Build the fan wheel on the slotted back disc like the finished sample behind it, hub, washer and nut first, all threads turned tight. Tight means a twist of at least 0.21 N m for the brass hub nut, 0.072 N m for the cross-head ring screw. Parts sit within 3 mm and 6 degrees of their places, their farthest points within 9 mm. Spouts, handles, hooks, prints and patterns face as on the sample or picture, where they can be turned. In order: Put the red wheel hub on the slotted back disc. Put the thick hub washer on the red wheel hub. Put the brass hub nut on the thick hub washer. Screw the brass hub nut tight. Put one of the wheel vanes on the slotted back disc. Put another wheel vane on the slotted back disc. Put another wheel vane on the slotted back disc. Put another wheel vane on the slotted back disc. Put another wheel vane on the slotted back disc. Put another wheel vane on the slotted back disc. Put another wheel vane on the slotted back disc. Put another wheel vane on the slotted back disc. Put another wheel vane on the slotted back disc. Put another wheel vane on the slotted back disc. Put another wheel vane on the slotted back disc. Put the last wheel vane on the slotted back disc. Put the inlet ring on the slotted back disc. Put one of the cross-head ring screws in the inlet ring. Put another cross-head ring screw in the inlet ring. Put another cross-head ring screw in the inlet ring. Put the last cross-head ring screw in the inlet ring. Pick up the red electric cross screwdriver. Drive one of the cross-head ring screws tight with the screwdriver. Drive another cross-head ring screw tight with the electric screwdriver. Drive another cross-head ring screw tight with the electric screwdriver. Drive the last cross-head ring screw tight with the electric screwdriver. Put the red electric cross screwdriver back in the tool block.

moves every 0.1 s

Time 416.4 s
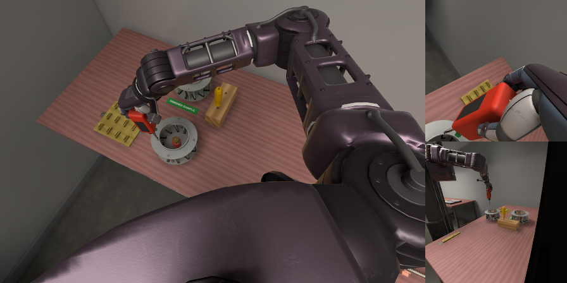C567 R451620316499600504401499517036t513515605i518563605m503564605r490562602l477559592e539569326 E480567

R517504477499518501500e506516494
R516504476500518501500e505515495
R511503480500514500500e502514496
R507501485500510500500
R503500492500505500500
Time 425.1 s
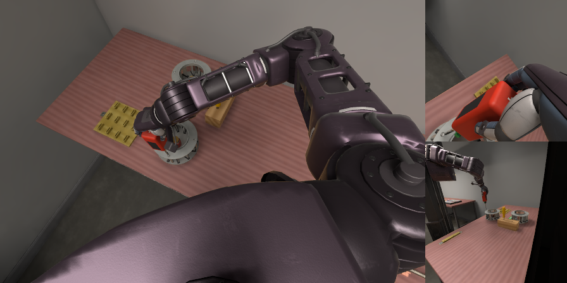C567 R458627306498600504402497518036t516515604i517563605m503564605r489560602l477559592e544576324 E480567

hold
R499497499
R499489499i499479494
R500480500e500485505
R503473507500501500500e505478506
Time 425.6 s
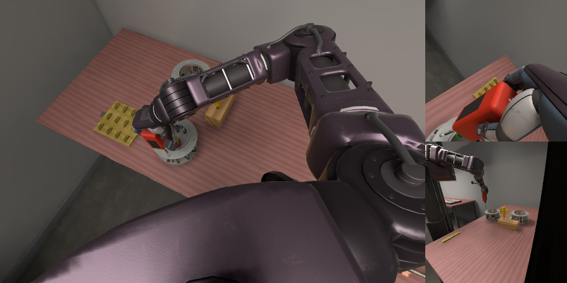C567 R458624306498600504402497518036t513515604i517563605m503564605r489561602l477559592e544573325 E480567

R508473517500502500500e512475505
R514483533500503500500
R520494546500504500500
R524502555500505500500t499535487r502495499
R525504557500506500500
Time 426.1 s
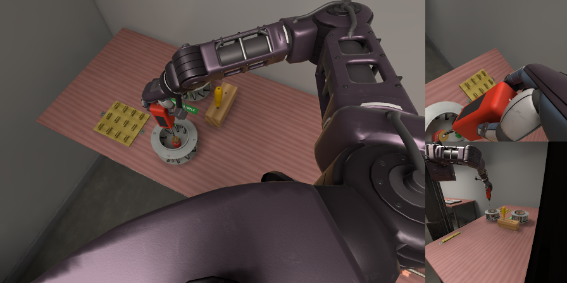C567 R465618323498600503403497523036t513515604i517563605m503564605r489561602l477559592e554564325 E480567

R524504557500506500500
R523504557500506500500
R524504555501505500500
R525504554501505500500e508494498
R529504553501506500500e505496499
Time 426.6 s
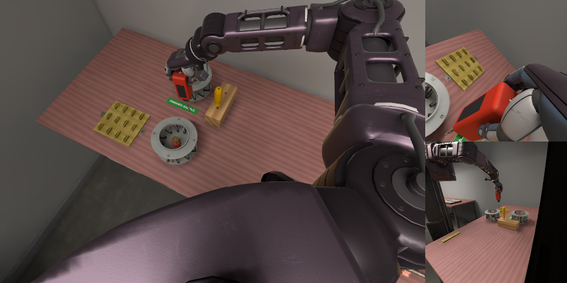C567 R477621350498600503405497531036t511515604i517563605m503564605r489562602l477559592e562561323 E480567

R532503553500506500500e506497498
R538503548500506500500
R543503541501505500500
R550503534501505500500t502534488
R553505530500505500500
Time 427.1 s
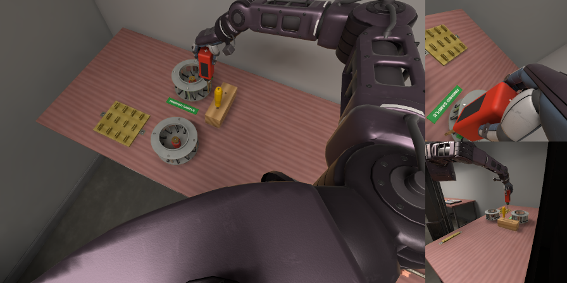C567 R496623373498600503408497540036t511515604i517563605m503564605r489562602l477559592e567562320 E480567

R549511525500505499500
R540518518501504499500
R524521509
R511519503
R502511500500500500500e496505501
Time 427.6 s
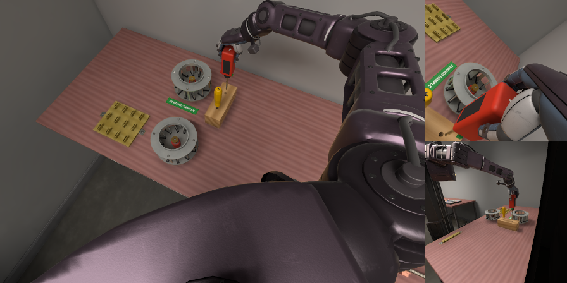C567 R513631381498600503411497545036t511515604i517563605m503564605r489562602l477559592e569568318 E480567

Rt503535488e498500501
hold
R499498498
hold
R498500497
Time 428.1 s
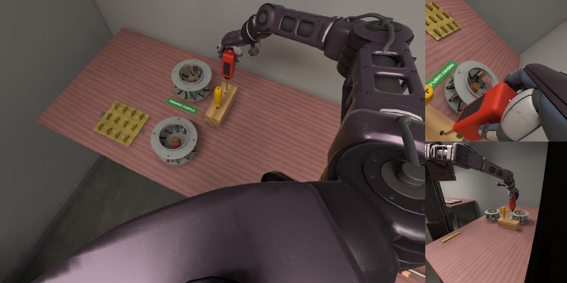C567 R513633381498600503411497545036t511515604i517563605m503564605r489562602l477559592e569568318 E480567

R497501496
R496502495
hold
R498500497
hold
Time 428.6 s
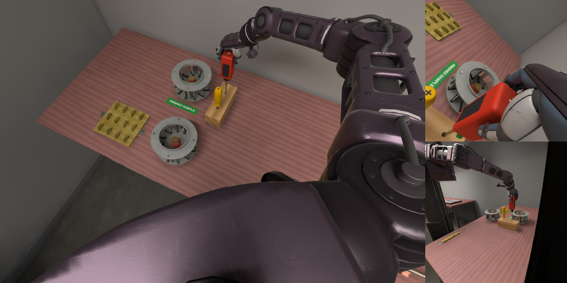C567 R512634380498600503411497545036t512515604i517563605m503564605r489562602l477559592e569568318 E480567

R499500499
R499502499
R499503498
R500504498t504535488
R500503499
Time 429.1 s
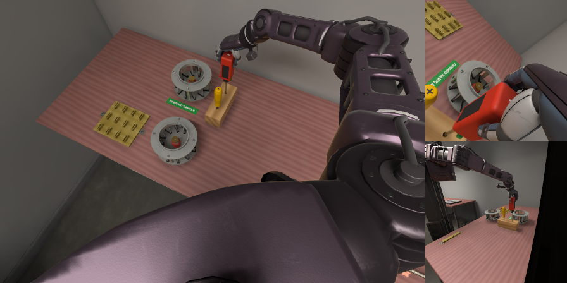C567 R512636380498600503411497545036t512515604i517563605m503564605r489562602l477559592e568569318 E480567

hold
R499499498
hold
hold
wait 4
R499497499
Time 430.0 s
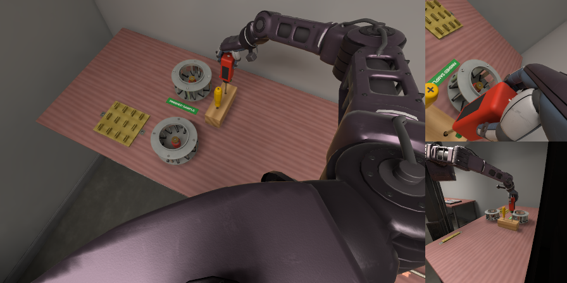C567 R512637380498600503411497545036t513515604i517563605m503564605r490561602l477559592e568570318 E480567

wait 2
R499498498
Rt501535487
R499502498
R500508498
R499515498
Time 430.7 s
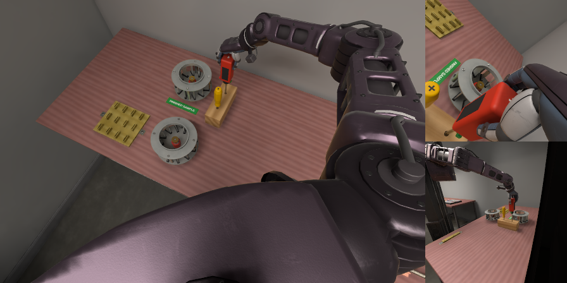C567 R512639380498600503411497545036t513515604i517563605m503564605r490561602l477559592e567571318 E480567

R499520498
R499523498
R500522498
R499518498
R500513498
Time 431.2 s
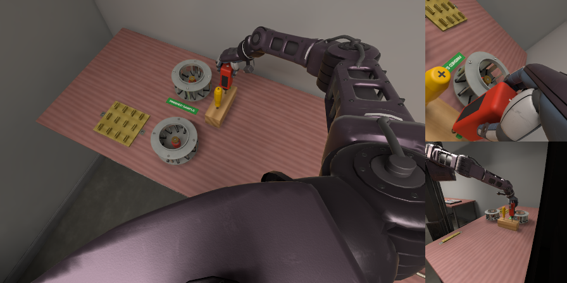C567 R512649381498600503411497545036t512515604i517563605m503564605r489561602l477559592e563577317 E480567

R499508498
hold
hold
hold
R499498499
hold
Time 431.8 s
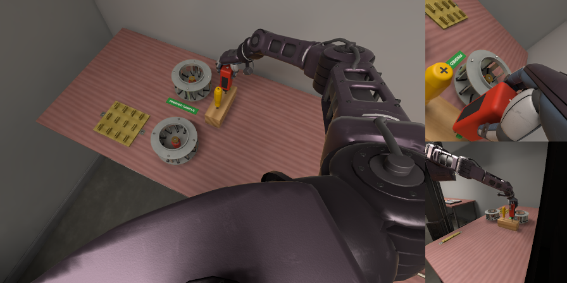C567 R512650381498600503411497545036t512515604i517563605m503564605r489561602l477559592e562579317 E480567

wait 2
R499499498t502530491i500483496m500491498r501495499
Rt500513498i500493499m500496499r501498500
Rt500499500i500501500m500501500r500501500l500501500
Rt500497500i500503500m500503500r500503500l500503500
Rt500496500i499505500m500505500r500505500l500505500
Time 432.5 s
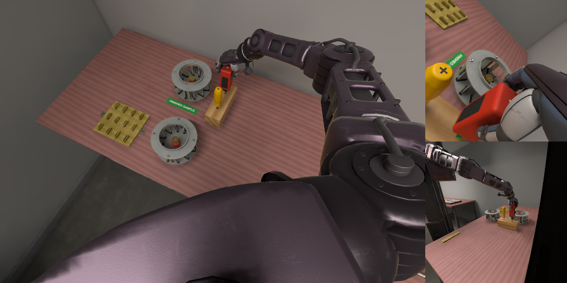C567 R512651381498600503411497545040t511512604i517565605m503566605r489563602l477560592e562579317 E480567

Rt501486499i500514500m500513500r501512500l500516500
Rt501489500i500510500m500510500r501513499
Rt501494500m500505500r500509499
Rr500503500l500503499
R500493498t500502500i501500500l500502499
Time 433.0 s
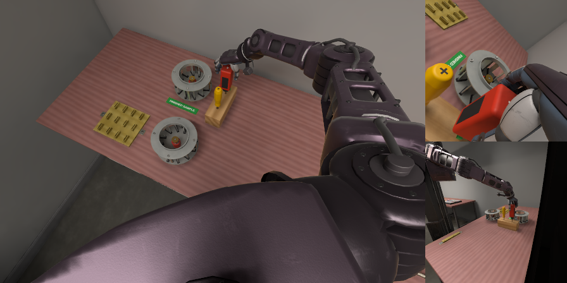C567 R512650381498600503411497545062t513501604i517576605m503576605r490577602l477575592e562579318 E480567

R499485498
R499470498
R499458498
R500457499
R500468498
